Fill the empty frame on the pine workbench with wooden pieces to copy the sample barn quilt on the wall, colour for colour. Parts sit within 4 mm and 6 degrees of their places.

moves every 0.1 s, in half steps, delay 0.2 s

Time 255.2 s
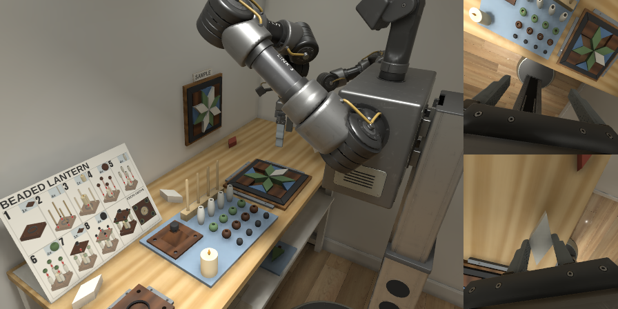C528 R603674606500600500600500504041e654578613 L544609484500600500538500592110e498520447

R395498431499456501500e371498505
R394500432500456500500e366498496
R394500432500456500500e365498486
R392498433499456501500
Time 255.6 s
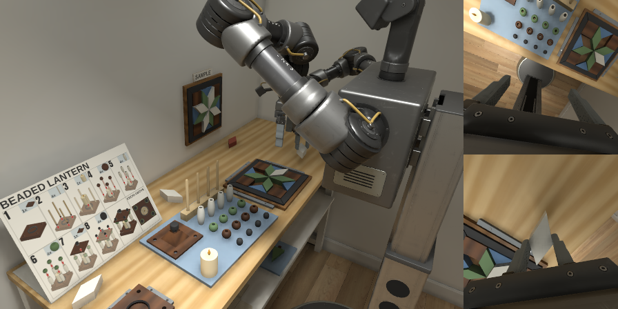C528 R581674592500600500594500535041e627577615 L544609484499600500538500592110e498520447

R394498432499456501500
R395500433500456500500
R399500435500458500500
R406500440500462500500
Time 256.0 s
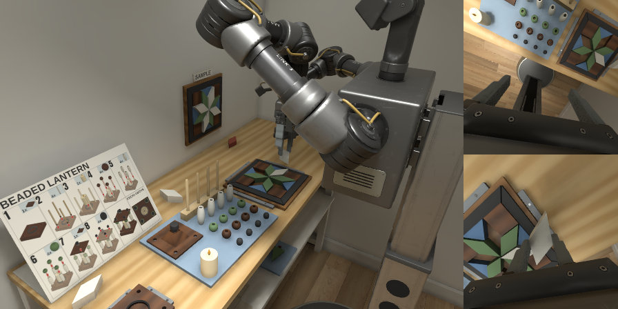C528 R559674579500600500578500563041e600577608 L544609484500600500538500592110e498520447

R421502450500468503500
R441504462500476503500e441500465
R466510477501484501500e463500474
R484512488500492500500
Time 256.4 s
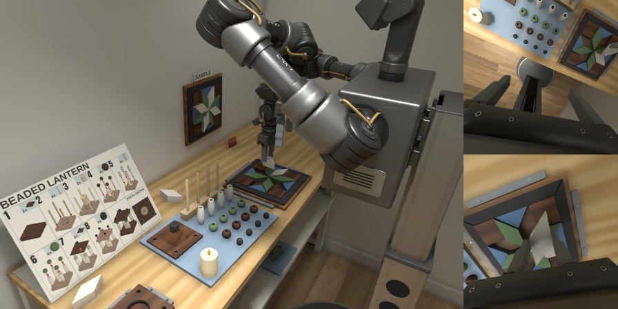C528 R541674567500600500559500581041e583578599 L544609484500600500538500592110e498520447

R494508497
hold
hold
hold
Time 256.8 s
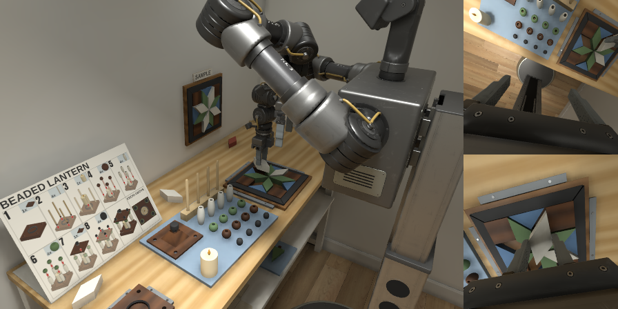C528 R538676565500600500555500584041e580579598 L544609484500600500538500592110e498520447

hold
R500506500
R500512500
R500526500
R500536500
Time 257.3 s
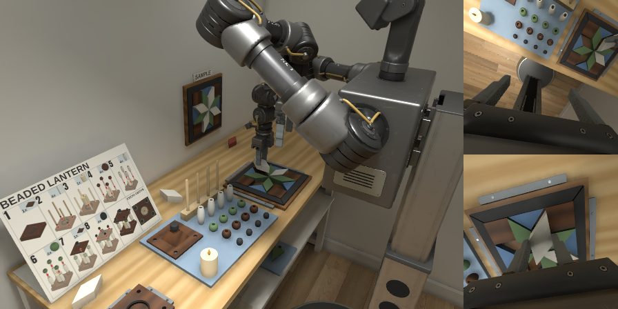C528 R538677565500600500555500584041e580580597 L544609484500600500538500592110e497520447

R501540499
R501536499
R500524500
R499512499
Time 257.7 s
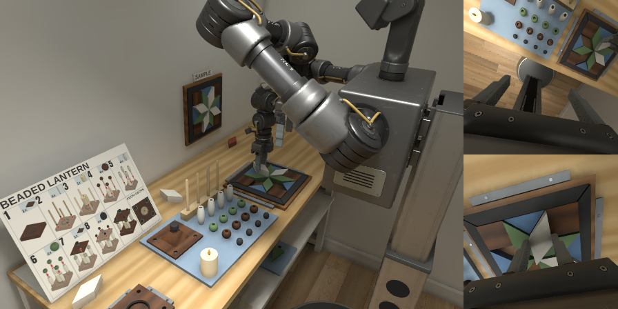C528 R538684565500600500555500583041e580585597 L544609484500600500538500592110e498520447

hold
hold
R500500500
hold
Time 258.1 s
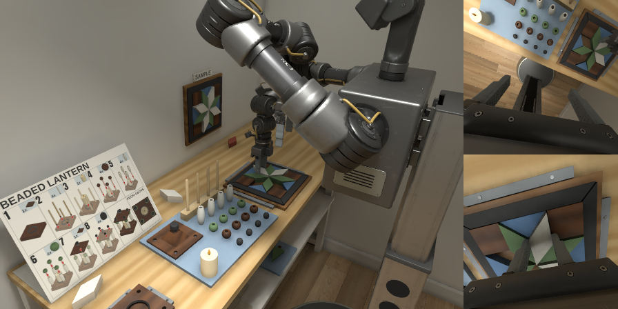C528 R538686565500600500555500584041e579586596 L544609484500600500538500592110e497520447

hold
R500500500500500500510
R500500500500500500509
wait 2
R500490500
R500470500
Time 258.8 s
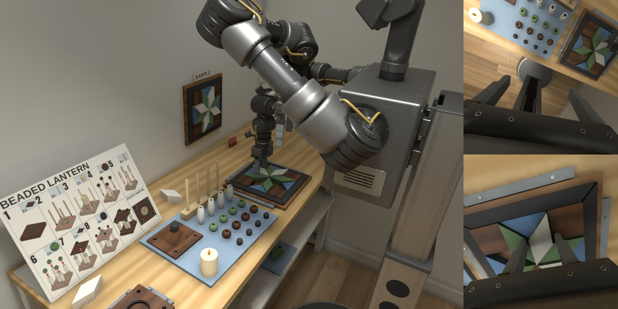C528 R538686565500600500555500584050e580586596 L544609484500600500538500592110e497520447

R500450511
R500436533
R498440548
R498456554
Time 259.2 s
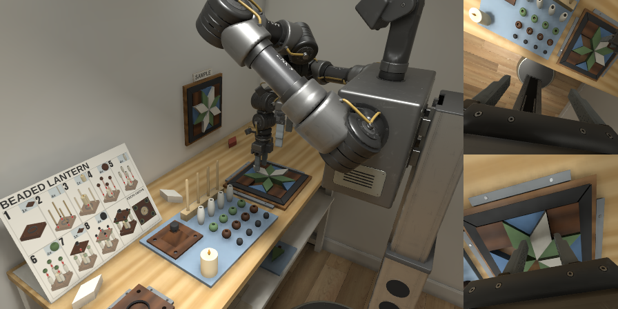C528 R537679567500600500555500584050e582580599 L544609484500600500538500592110e497520447

R498474545
R499484531
R499492517
hold
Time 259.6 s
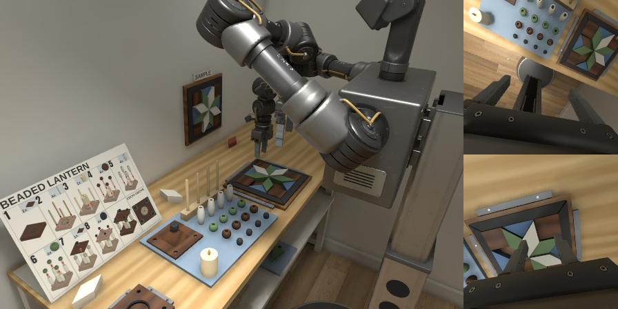C528 R537671576500600500555500584050e586575601 L544609484500600500538500592110e497520447

hold
hold
B500500494
B500500480
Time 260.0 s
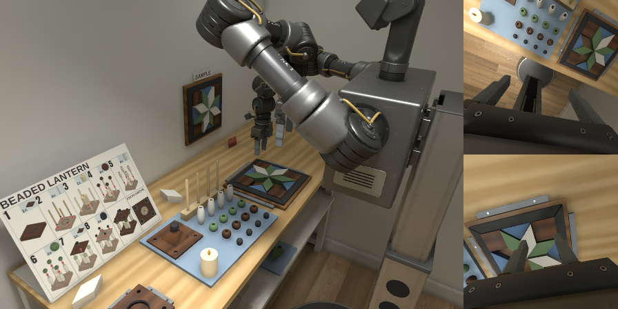C528 R537670578500600500555500583050e586575602 L544609484500600500538500592110e498520447

R501500501 B500500463
B500500451
R504500504 B500500449
L503500503 B500500457
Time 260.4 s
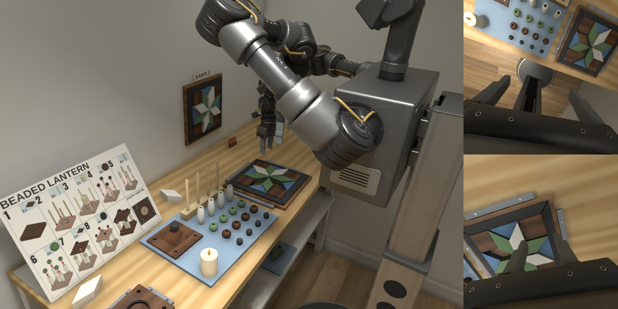C528 R549670585500600500563500578050e601575604 L547609491500600500547500588110e497520459

B500500476
hold
R495498494 L493500493
hold
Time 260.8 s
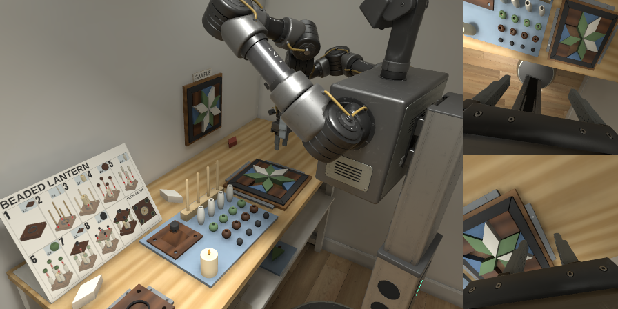C528 R561670590500600500569500572050e614575604 L551609497499600500554501584110e498520469

hold
hold
L482492498500492500460
L454488494500484500460
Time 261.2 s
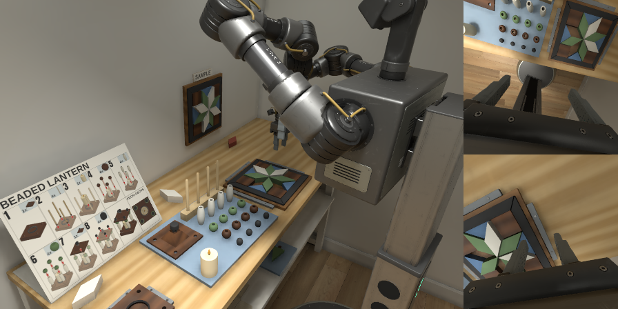C528 R560670590500600500569500572050e613575604 L550609497500600500554500584110e498520468

L423492487500474500460
L403504483500466500462
L392518477500460500500e445514417
L385532470500458500500e450516410
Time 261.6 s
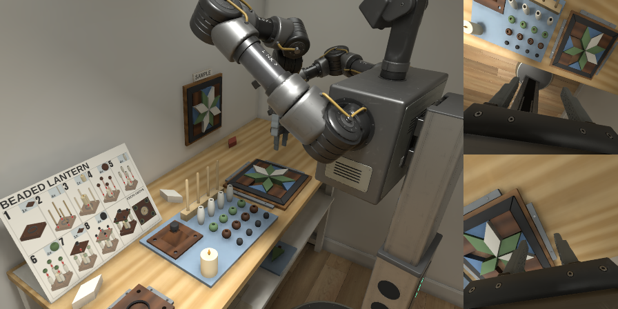C528 R560670590500600500569500572050e613575604 L536608494500600500539500592065e489523458

L387540460501456501500e448530412
L390546452501456501500e456530410
L395550442500456500500e461534411
L398552436500456500500e463546409
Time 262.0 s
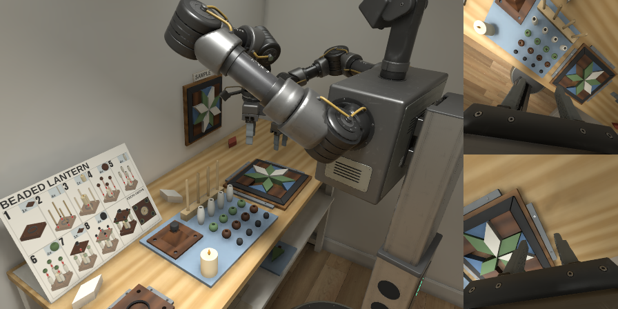C528 R560670590500600500569500572050e613575604 L513616487500600500509500600056e478528439

L402554432500456503500e463556409
L405554432500456503500e470558408
L408554430499456501500e476558406
L408554427500458500500e485562410
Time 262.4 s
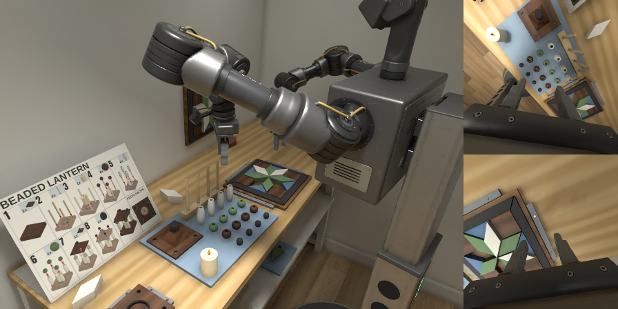C528 R560670590500600500569500572050e613575604 L493627474500600500478500597056e471538420

L407554428500458503500e491558410
L408554427500458503500e498554418
L408554427500456503500e502554422
L408554427499456501500e506546432
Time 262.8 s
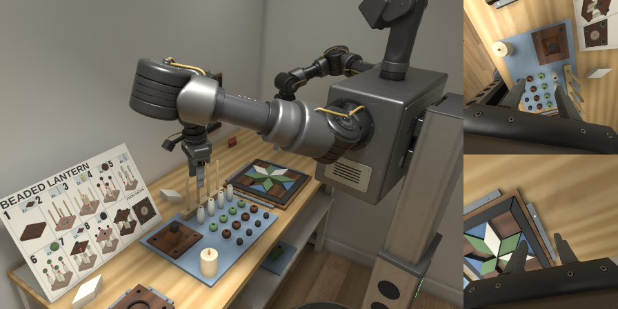C528 R560670590500600500569500572050e613575604 L476637460501600500453500588056e468548405

L408552427500458500500
L405552427500458503500
L405552427500458503500
L405554427499456501500
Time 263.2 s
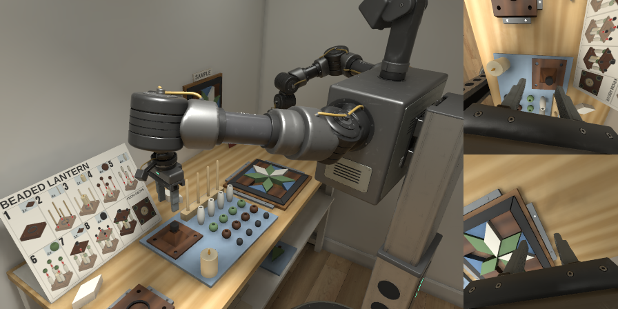C528 R560670590500600500569500572050e613575604 L455650443501600500426501567056e470560388

L407552428500458503500
L407552428500458503500
R500500500 L407552428500458503500
L408554430500458503500
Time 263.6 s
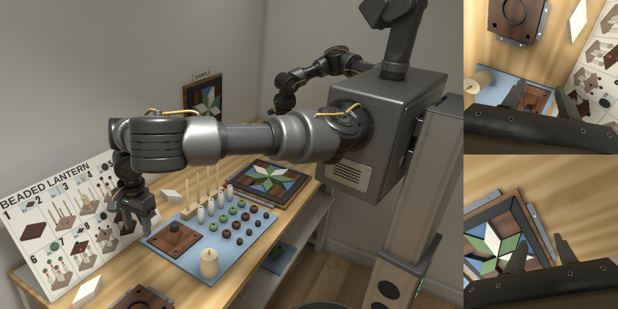C528 R560670590500600500569500572050e613575604 L436661428501600500409501541056e470568385

L412554434500460503500
L419552441501464501500
L433546453501470501500
L449538465500478503500
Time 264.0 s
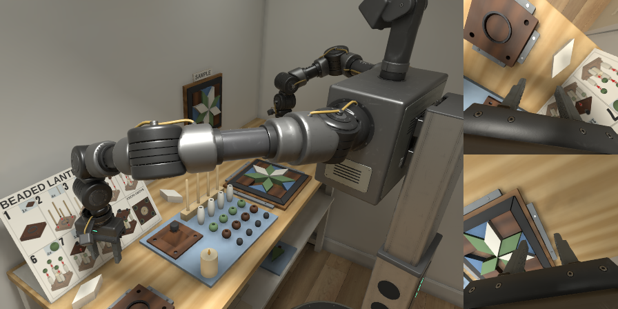C528 R560670590500600500569500572050e613575604 L418672413501600500401501514056e467575391

L464526479500486503500
L479516489500492503500
hold
L497502500500498500500
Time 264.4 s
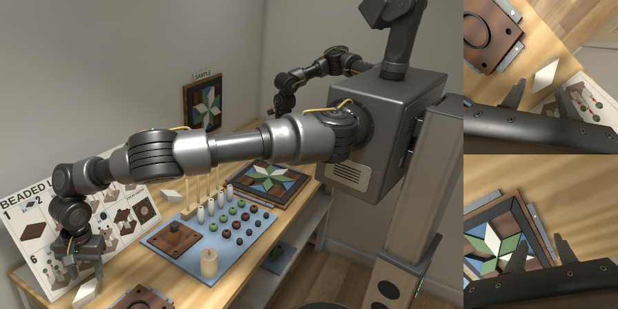C528 R560670590500600500569500572050e613575604 L410678407500600500400500502056e466581398

hold
hold
hold
L499516501
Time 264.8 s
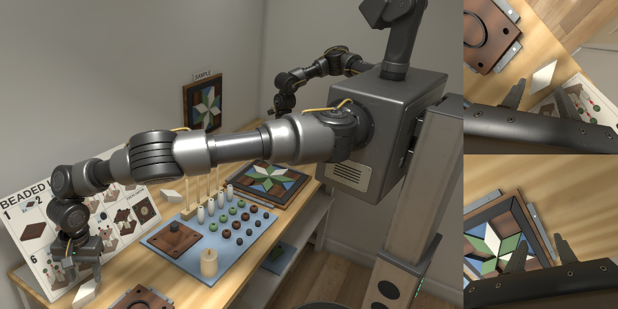C528 R560670590500600500569500572050e613575604 L410679407501600500400501501056e465581398

L496532501
L496540501
L497536503
L500526500
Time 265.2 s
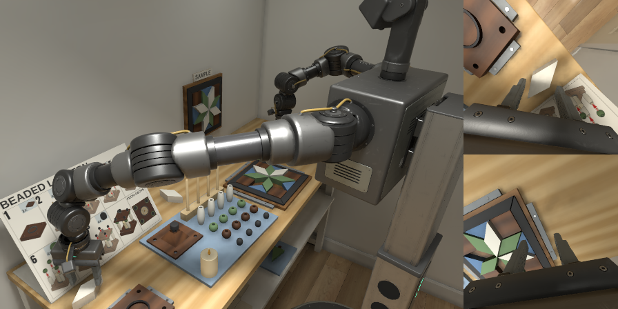C528 R560670590500600500569500572050e613575604 L409684408501600500400501501056e465585401

L500514500
hold
L501502501
hold
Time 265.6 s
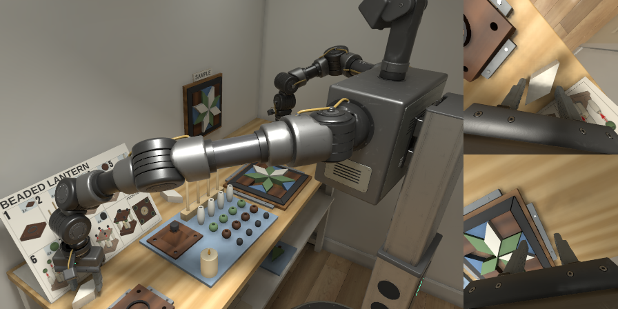C528 R560670590500600500569500572050e613575604 L409688408501600500400501501056e465588403

hold
hold
L501498499500500500460
L501498499500500500460
L500500500500500500460
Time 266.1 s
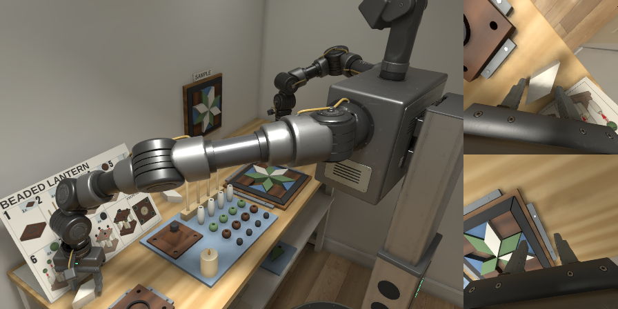C528 R560670590500600500569500572050e613575604 L409688408500600500400500501056e465588403

L500500500500500500460
L500500500499500501460
hold
L500488500
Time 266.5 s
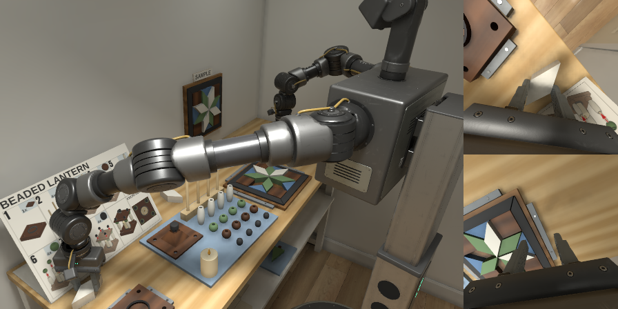C528 R560670590500600500569500572050e613575604 L409688408500600500400500501041e465588403

L501468501500502500500
L515444513500506500500
L540430531501512499500
L564428549501520499500
